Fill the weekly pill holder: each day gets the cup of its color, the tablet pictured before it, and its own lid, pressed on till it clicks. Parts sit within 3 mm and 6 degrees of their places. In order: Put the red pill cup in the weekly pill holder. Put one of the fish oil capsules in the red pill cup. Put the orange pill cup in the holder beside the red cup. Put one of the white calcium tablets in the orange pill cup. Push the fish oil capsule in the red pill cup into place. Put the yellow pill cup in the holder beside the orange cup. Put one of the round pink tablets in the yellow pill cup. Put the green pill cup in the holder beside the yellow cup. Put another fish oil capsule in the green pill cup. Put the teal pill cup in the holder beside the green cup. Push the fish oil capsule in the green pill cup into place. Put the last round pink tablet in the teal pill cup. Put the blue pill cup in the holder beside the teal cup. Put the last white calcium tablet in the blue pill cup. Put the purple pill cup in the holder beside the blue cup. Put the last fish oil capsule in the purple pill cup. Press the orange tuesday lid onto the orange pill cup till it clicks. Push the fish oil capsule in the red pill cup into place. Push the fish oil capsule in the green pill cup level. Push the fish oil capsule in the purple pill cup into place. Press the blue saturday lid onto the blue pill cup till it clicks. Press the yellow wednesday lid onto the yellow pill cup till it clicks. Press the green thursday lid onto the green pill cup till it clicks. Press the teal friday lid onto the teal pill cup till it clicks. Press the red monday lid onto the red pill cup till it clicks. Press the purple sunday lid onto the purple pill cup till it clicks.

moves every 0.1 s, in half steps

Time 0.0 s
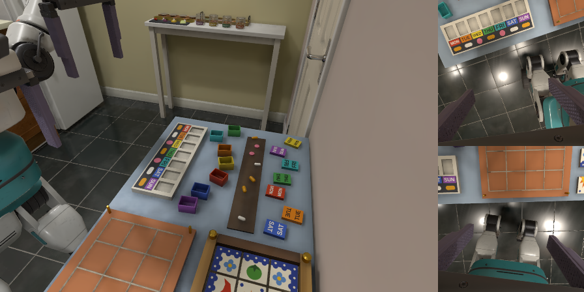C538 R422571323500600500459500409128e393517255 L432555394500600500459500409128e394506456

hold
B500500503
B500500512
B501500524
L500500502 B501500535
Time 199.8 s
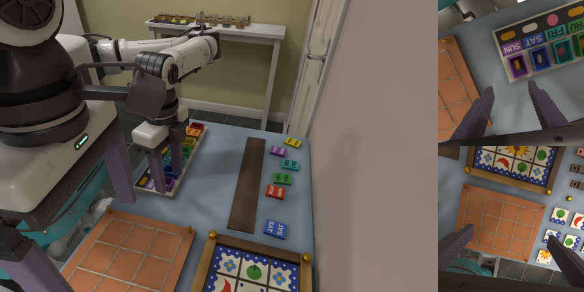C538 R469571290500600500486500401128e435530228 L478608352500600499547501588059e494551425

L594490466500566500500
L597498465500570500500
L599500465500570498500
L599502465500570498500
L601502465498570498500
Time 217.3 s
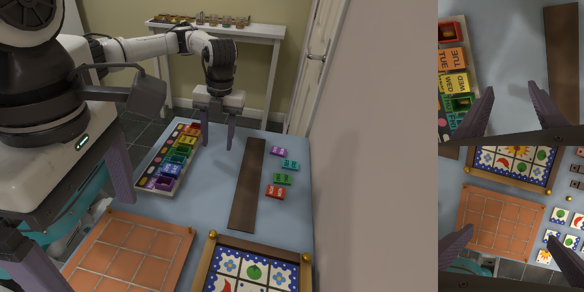C538 R469571290500600500486500401128e435530228 L507613391499600500598501478059e477558462

L599500453500496498500e551500435
L599500453e543496432
L601500453499496496500
L599504453499496496500
L597510453500496498500
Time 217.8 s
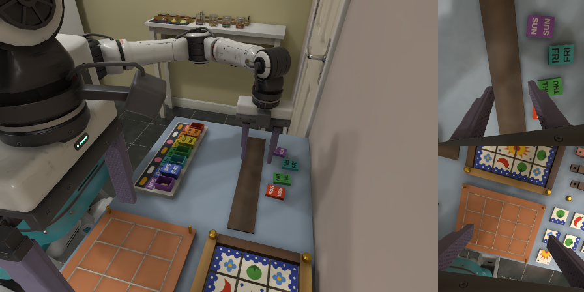C538 R469571290500600500486500401128e435529228 L534613378499600500598501482059e490557441

L590516458
L577522464501498496500
L555522474499498496500
L535518485
L517512495
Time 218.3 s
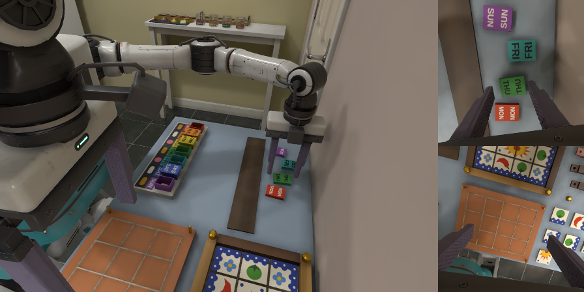C538 R469571290500600500486500401128e435529228 L549618371500600500599500484059e495558423

hold
hold
hold
L500514500
L500526500
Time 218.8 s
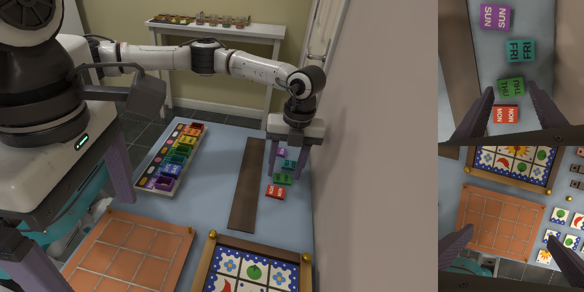C538 R469571290500600500486500401128e435530228 L549621371500600500599500484059e495559423

L500526500
L500516500
L500508500
hold
hold
L500500500500500500476
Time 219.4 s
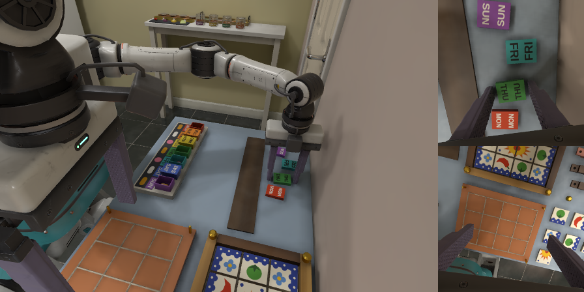C538 R469571290500600500486500401128e435530228 L549624371500600500599500484059e495561423

hold
hold
hold
hold
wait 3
L500474500
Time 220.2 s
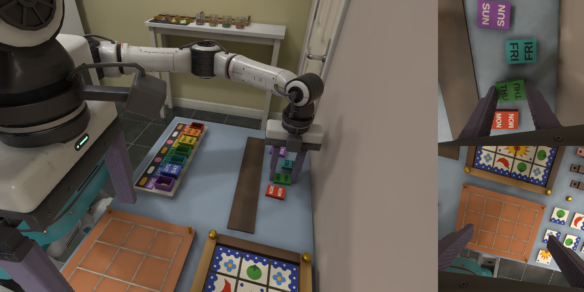C538 R469571290500600500486500401128e435530228 L549623371500600500599500484046e495561423

L498450502
L487448504
L470460509
L440474519500502500500
L415488527
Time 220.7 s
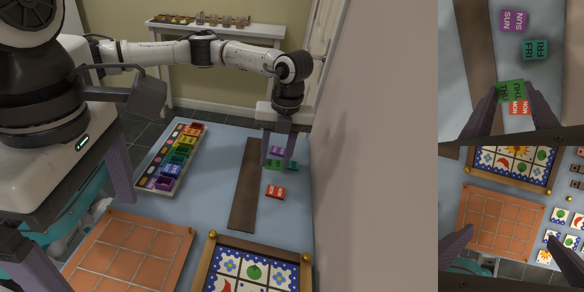C538 R469571290500600500486500401128e435530228 L540612374502600500598498483046e493556430

L404496531500504502500
L398500530
L396502530501504504500
L398500532
L398500532499504504500
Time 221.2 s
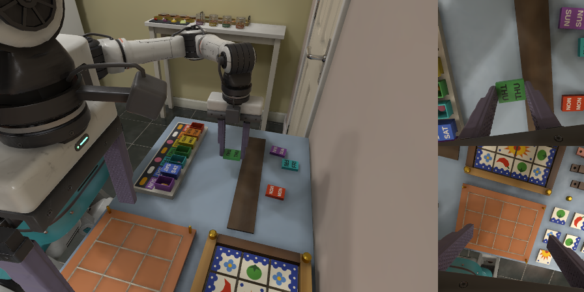C538 R469571290500600500486500401128e435530228 L512612383502600500598498480046e485558450

L396502532500504502500
L396504530500504502500
L400504531e464498545
L408506528501502504500e470496538
L421506524501504504500e473496528
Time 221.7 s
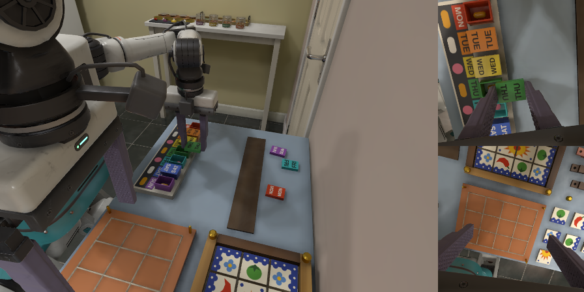C538 R469571290500600500486500401128e435530228 L485613391501600500597499476046e475558464

L443508515
L466506509
L485504504
hold
hold
L500500500
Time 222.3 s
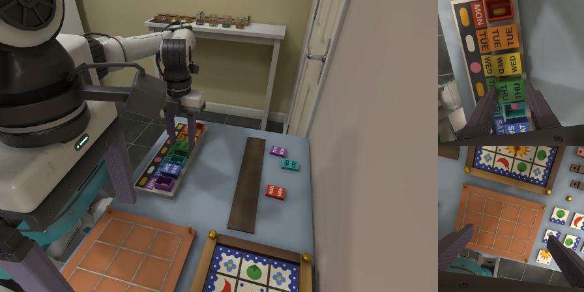C538 R469571290500600500486500401128e435529228 L479614393500600500597500476046e472558467

hold
L500506500
L500510500
L500510500
L500506500
L500506500
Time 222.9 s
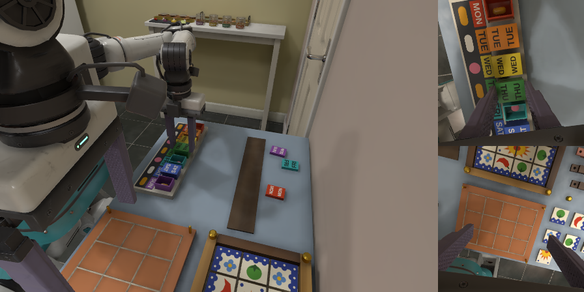C538 R469571290500600500486500401128e435529228 L479616393500600500597500476046e472559467

L502510500
L500516500
L500520500
L500526500
L500532500
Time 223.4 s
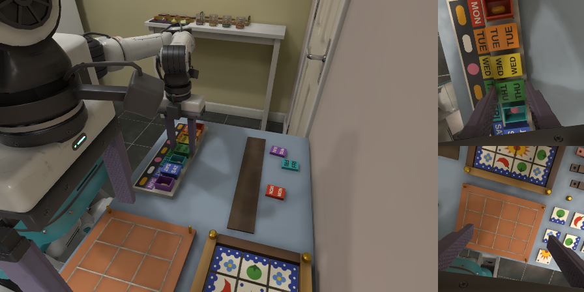C538 R468571290500600500486500401128e435529228 L479617393501600500597499476046e472560467

hold
L500532502
hold
L500532502500500500500
hold
L500528502
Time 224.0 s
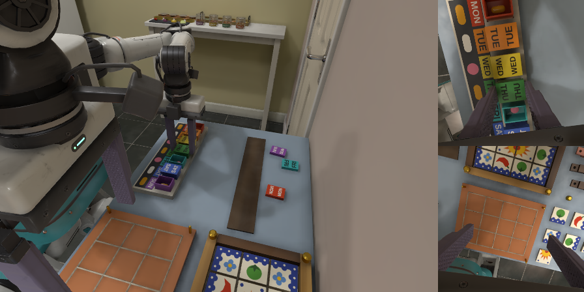C538 R468571290500600500486500401128e435530228 L479617393501600500597499476046e472560467

L500516502
L500502502500500502513
L500500502
hold
hold
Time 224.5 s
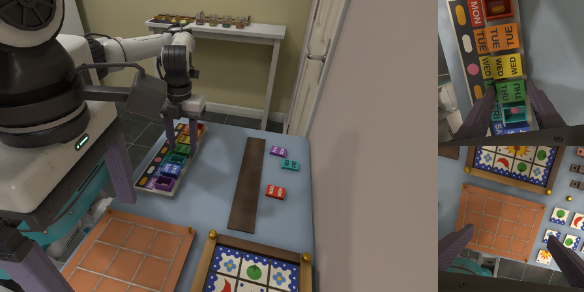C538 R469571290500600500486500401128e435530228 L479617393500600500597500476059e472560467

L500500500
hold
hold
L500490500
L502482498
L512482498
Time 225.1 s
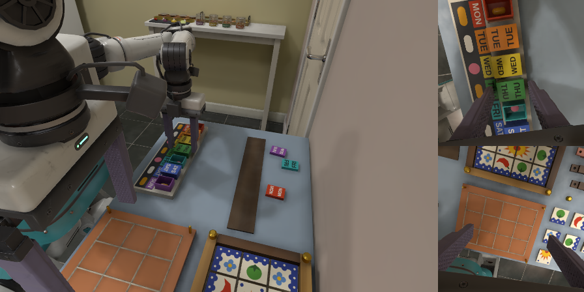C538 R469571290500600500486500401128e435529228 L479615393500600500597500476059e472559467

L529486497500500500513
L556490495
L580494493
L592498492e524496476
L596500493
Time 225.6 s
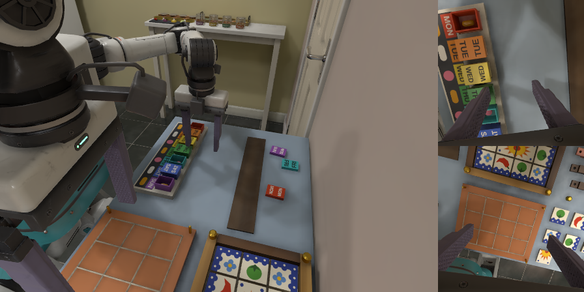C538 R469571290500600500486500401128e435530228 L496613391499600500597500476072e476558463

L597500491
L597502491
L597502491
L597502491
L597502491
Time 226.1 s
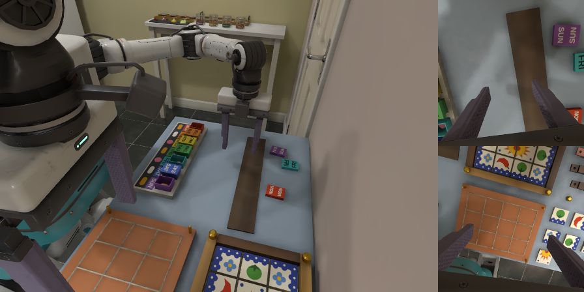C538 R469571290500600500486500401128e435530228 L522613389499600500597501476072e484558452

L599502491
L599504491
L597510491
L588516492
L576520492
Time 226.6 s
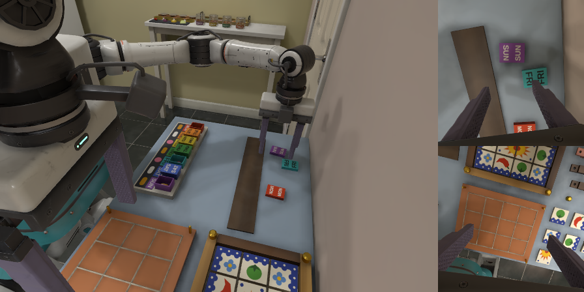C538 R469571290500600500486500401128e435530228 L548615387499600500597501476072e492558435

L554520494
L533520497
L516512499
hold
hold
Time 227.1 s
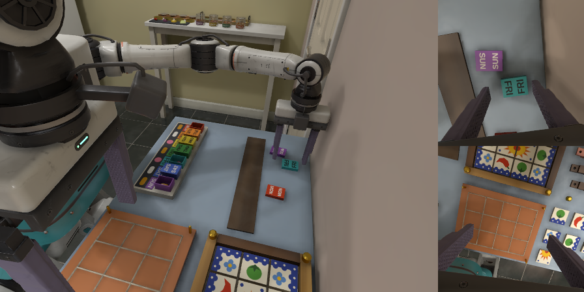C538 R469571290500600500486500401128e435530228 L557619386500600500597500475072e494558427

hold
L500514500
L500526500
L500526500
L500518500
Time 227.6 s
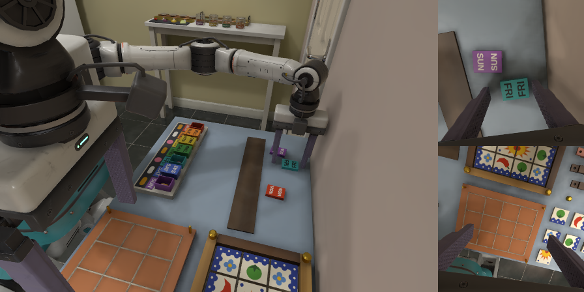C538 R469571290500600500486500401128e435530228 L557623386500600500597500475072e494560427

hold
L500502500
L500500500500500500463
hold
hold
hold
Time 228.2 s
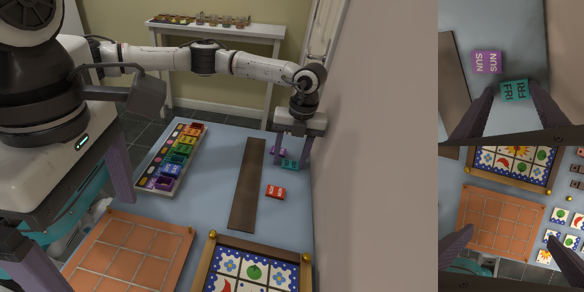C538 R469571290500600500486500401128e435530228 L557624386500600500597500476052e494561428

hold
hold
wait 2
L500476500
L498452500
L486448498
